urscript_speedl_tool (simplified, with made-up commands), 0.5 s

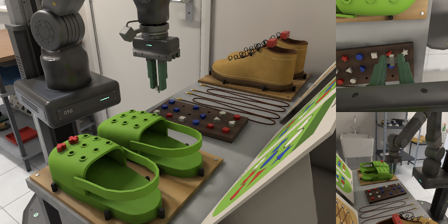R -34 254 668, 1 100 0, -83 1 56, 18. Camera 365, -2 45 89, 100 4 0

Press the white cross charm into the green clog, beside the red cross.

speedl(in_tool([0.232, 0.017, -0.030, -0.01, 0.00, 0.04]), a=5)
rq_move(255)
